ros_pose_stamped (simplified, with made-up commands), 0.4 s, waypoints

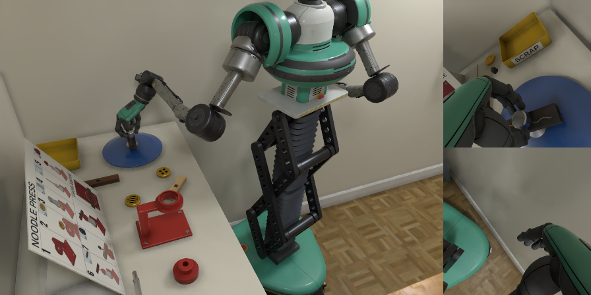R 135 -199 820, -42 -1 -91, 91 3 -42, 96, tips 15 -12 123, 21 106 124, 4 106 125, -13 107 122, -28 104 102. L 342 519 967, -1 -1 -100, -14 -99 1, 27, tips 14 -26 124, 25 -68 126, 6 -68 125, -10 -42 56, -22 -41 51. Base. Camera -757 959 1711, 63 -51 -58, -62 -79 1
right_pose: {position: {x: 0.1345, y: -0.1986, z: 0.8202}, orientation: {x: -0.678, y: -0.703, z: 0.155, w: 0.151}}
right_gripper: {position: 0.0960}
right_thumb: {thumb_x: 0.0149, thumb_y: -0.0120, thumb_z: 0.1231}
right_index: {index_x: 0.0211, index_y: 0.1057, index_z: 0.1242}
right_middle: {middle_x: 0.0039, middle_y: 0.1063, middle_z: 0.1253}
right_ring: {ring_x: -0.0125, ring_y: 0.1067, ring_z: 0.1216}
right_little: {little_x: -0.0282, little_y: 0.1044, little_z: 0.1022}
left_pose: {position: {x: 0.3423, y: 0.5188, z: 0.9673}, orientation: {x: 0.997, y: -0.070, z: -0.005, w: 0.006}}
left_gripper: {position: 0.0272}
left_thumb: {thumb_x: 0.0140, thumb_y: -0.0262, thumb_z: 0.1238}
left_index: {index_x: 0.0245, index_y: -0.0683, index_z: 0.1258}
left_middle: {middle_x: 0.0061, middle_y: -0.0684, middle_z: 0.1248}
left_ring: {ring_x: -0.0105, ring_y: -0.0424, ring_z: 0.0560}
left_little: {little_x: -0.0219, little_y: -0.0414, little_z: 0.0513}
base: {forward: 0.0000, left: 0.0000, turn_left: 0.000}

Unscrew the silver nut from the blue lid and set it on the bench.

right_pose: {position: {x: 0.1343, y: -0.1984, z: 0.8203}, orientation: {x: -0.678, y: -0.703, z: 0.155, w: 0.150}}
left_pose: {position: {x: 0.3389, y: 0.5204, z: 0.9671}, orientation: {x: 0.878, y: -0.479, z: -0.002, w: 0.007}}
left_gripper: {position: 0.0363}
left_thumb: {thumb_x: 0.0150, thumb_y: -0.0212, thumb_z: 0.1238}
left_index: {index_x: 0.0236, index_y: -0.0720, index_z: 0.1248}
left_middle: {middle_x: 0.0061, middle_y: -0.0724, middle_z: 0.1248}
left_ring: {ring_x: -0.0102, ring_y: -0.0402, ring_z: 0.0611}
left_little: {little_x: -0.0211, little_y: -0.0397, little_z: 0.0583}
